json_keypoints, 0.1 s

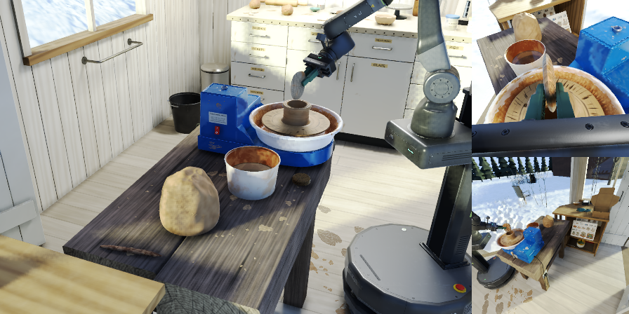R 526 -140 269, 80 37 -47, 42 -91 0, 14. Base. Camera 1151 1326 801, -23 -85 -47, -97 25 1
{"arm": {"points": [429.7, -183.9, 325.5, 519.0, -124.8, 268.7, 532.9, -155.3, 268.8]}, "base": [0.0, 0.0, 0.000]}

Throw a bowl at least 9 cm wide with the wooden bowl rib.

{"arm": {"points": [428.9, -183.7, 317.5, 521.0, -130.8, 260.8, 529.3, -148.9, 260.8]}}
